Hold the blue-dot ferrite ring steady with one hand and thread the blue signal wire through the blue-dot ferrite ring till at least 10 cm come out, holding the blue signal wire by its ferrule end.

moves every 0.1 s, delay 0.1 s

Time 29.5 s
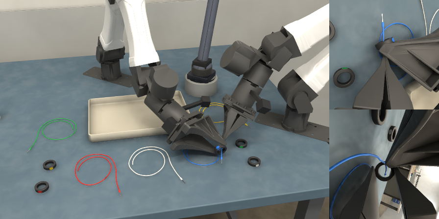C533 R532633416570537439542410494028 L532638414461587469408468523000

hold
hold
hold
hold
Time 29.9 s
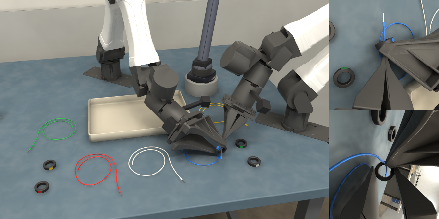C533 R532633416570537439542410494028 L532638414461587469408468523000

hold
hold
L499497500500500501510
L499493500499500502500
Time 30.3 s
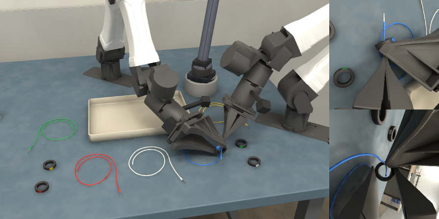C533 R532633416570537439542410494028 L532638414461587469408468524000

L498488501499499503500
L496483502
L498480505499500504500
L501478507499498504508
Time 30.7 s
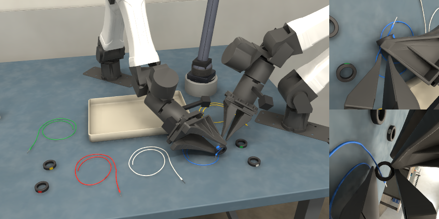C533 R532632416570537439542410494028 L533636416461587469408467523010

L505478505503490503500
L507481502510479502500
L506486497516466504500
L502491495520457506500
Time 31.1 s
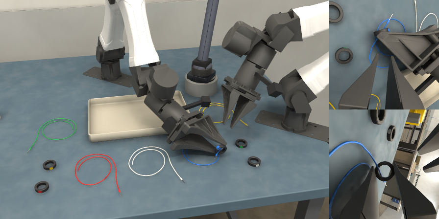C533 R532632416570537439542410494028 L535628417464588468407463503018

L501496492522451507500
L499497491521450507500
L499500492520451506500
L497500492519451506500
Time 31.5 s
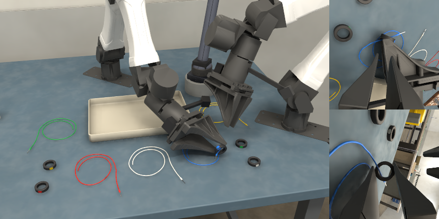C533 R532632416570537439542410494028 L536626414476593473432464436018

L496500491518450506500
L495500491516450505500
L496500491515450505500
L496500491515450504500
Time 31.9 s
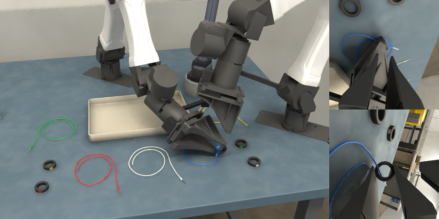C533 R532632416570537439542410494028 L535626411485597482493481402018

L496501490515449503500
L495501490514448503500
L496502490514448502500
L495503491514448501500
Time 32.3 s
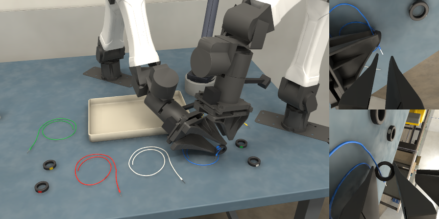C533 R532632416570537439542410494028 L534626408490599492559500420018

L493508491513447500500
L493512491512450499500
L494517494510462499500
L495519497507476499500
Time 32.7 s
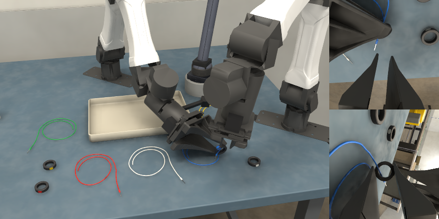C533 R532632416570537439542410494028 L532629405492600504597508477018

L496518501504489499500
L497514502
L498509501
L499506500
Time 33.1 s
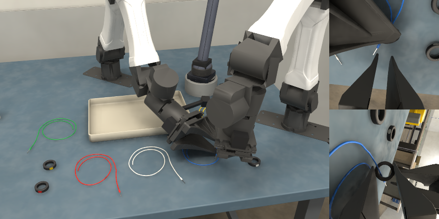C533 R532632416570537439542410494028 L531635405493599507599508492018

hold
hold
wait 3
L498496498499501502500
L496490497499503503500
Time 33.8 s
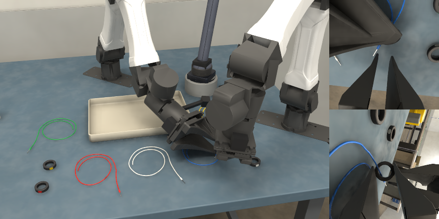C533 R532632416570537439542410494028 L530636405492599507599508492018

L493491501500506503500
L491496505501508503500
L494503508502508502500
L496507510503507501500
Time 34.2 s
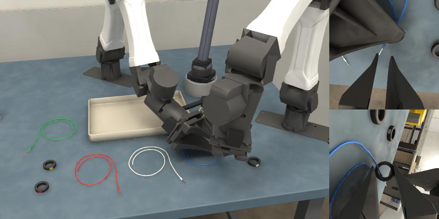C533 R532632416570537439542410494028 L528634406490599508598512484018

L498510507
L499512505
L499510503
L499507502
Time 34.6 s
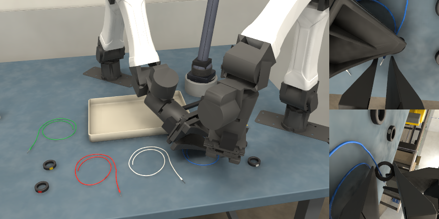C533 R532632416570537439542410494028 L528637408490599511597512480018

L499504501
L500503502
hold
hold
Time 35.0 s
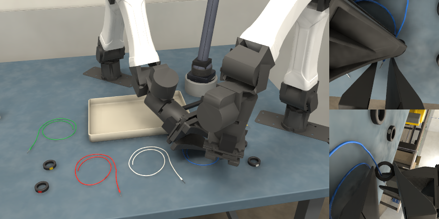C533 R532632416570537439542410494028 L528638408490599511597512480018

hold
L499502501501500500482
hold
L499501502
L499500501500500500500
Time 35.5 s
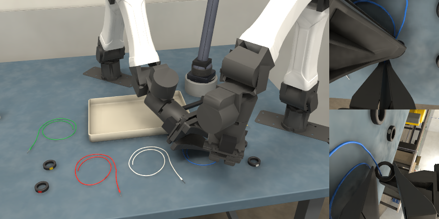C533 R532632416570537439542410494028 L528638408490599511597512480002

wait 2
L497499494499500500500
L495497486498500500500
L492495480498502500500
L491495476498505499500
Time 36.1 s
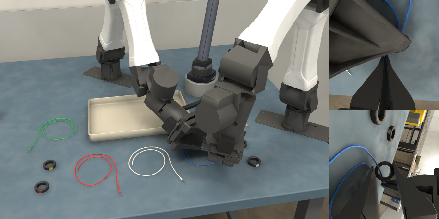C533 R532632416570537439542410494028 L526637405490599510597512480002

L488496474497509498500
L486497473495512497500
L485500470495513496500
L483504470495514496500
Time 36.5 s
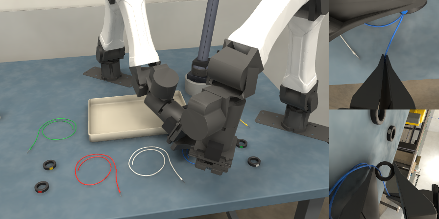C533 R532632416570537439542410494028 L522636395494600506594508467002

L481509472495514496500
L480510475496512496500
L484510481497509497500
L489509487497506498500
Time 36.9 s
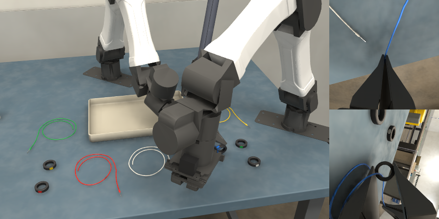C533 R532632416570537439542410494028 L514639384488599505595513472002

L494506494498504499500
L496503496
hold
hold
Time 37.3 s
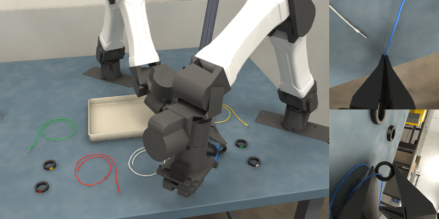C533 R532632416570537439542410494028 L513640382501600499586499448002

hold
R502496501500498500500 L498501498499500500518
R503495499503498502500 L499501499500500500500
R505493498507498505500 L500499499
R504493495512499508500 L498490499
R503495496517499510500 L498480497499501501500
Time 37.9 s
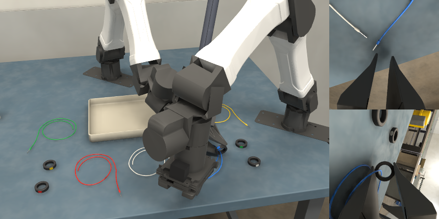C533 R532633416570543442546412490028 L513639382500600499586499449020

R503499498519498510500 L507472493
R503502499520498511500 L519468488
R504504499519498511500 L532466481
R502504498518499510500 L539465476
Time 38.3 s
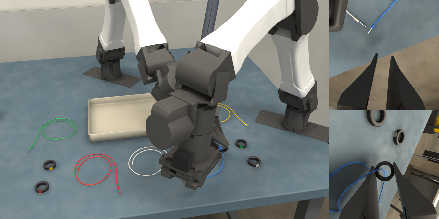C533 R533633415563565457558424470028 L516631379500600499585499448020

R501503499516499509500 L545465474
R501502499515499509500 L545467475
R502501499514499509500 L537474481500500500500
R502501499513499508500 L526482488
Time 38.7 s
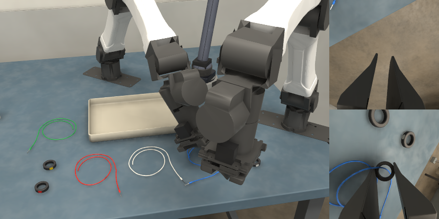C533 R533634414554580475567441455028 L532619370500600498586499448020

R501502499512499508500 L514489494
R501502500511499507500 L505494498
R502502500510499506500
R501502500509499505500
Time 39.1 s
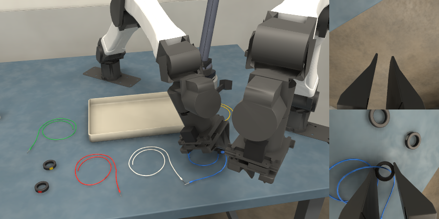C533 R534634414545588489573456447028 L539615367501600499586499449020

R501503500507499505500
R501505501506499504500
R499508502504500503500
R499510503
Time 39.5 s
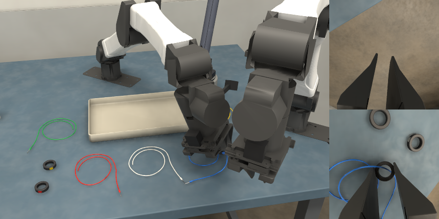C533 R534634414540592499576466444028 L539615367501600499586499449020

R498509503
R499507502501500500500
R500505502
R501505502
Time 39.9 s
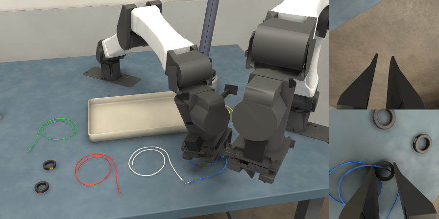C533 R534637414540592500576467443028 L539615366501600499586499449020

hold
hold
hold
R501501501500500500514
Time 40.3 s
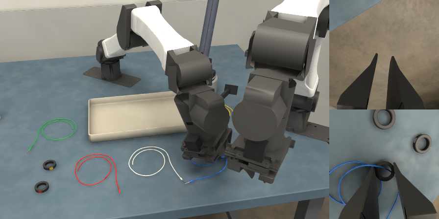C533 R534637414540592500576467443028 L539615366501600499586499449020

R500497500500501500500
R497489497
R493479498499500499500
R488470500
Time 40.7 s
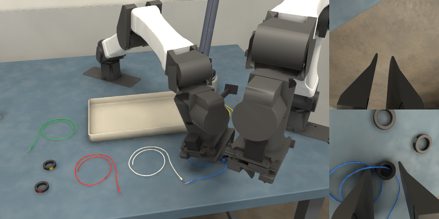C533 R533636414539592501575468442042 L539615366501600499586499449020

R482467506500500500500
R477458515
R476452520
R479456519
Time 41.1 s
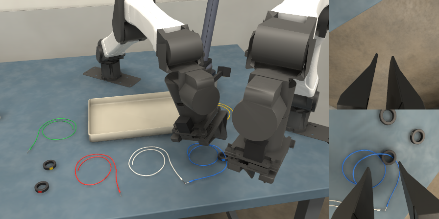C533 R527624416540592500575468443042 L539615366501600499586499449020

R486468514
R492484509
hold
hold
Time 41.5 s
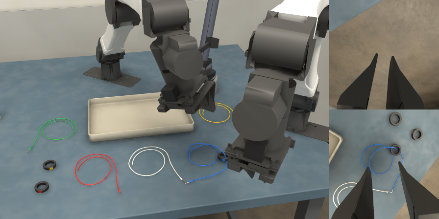C533 R521611422540592500575467443042 L539615367501600499586499449020

hold
hold
hold
hold
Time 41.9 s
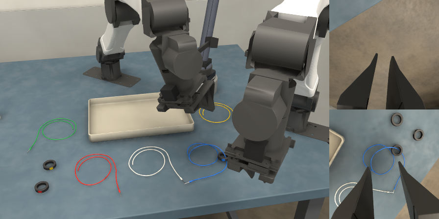C533 R521612422539592500575468443042 L539615366501600499586499449020

hold
hold
hold
hold
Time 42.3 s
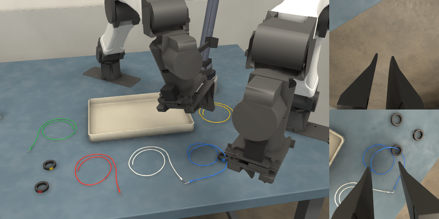C533 R521612422539592500575468443042 L539615366501600499586499449020

done
